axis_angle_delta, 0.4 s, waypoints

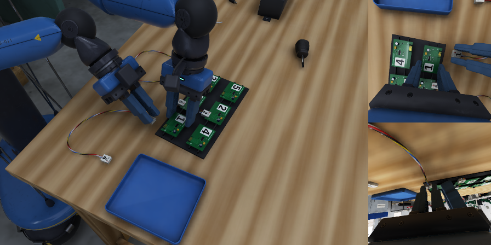R 540 51 36, 71 -3 -71, 4 100 0, 14. L 593 95 21, 0 -26 -97, -100 0 0, 39. Camera 808 -234 506, -32 52 -79, 85 52 -1

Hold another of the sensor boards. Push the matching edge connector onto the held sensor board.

right position: 1.6 0.5 -0.8; rotation: 0.00 0.01 1.00 2.9; gripper: 0.0
left position: 0.0 0.0 0.0; gripper: 2.9
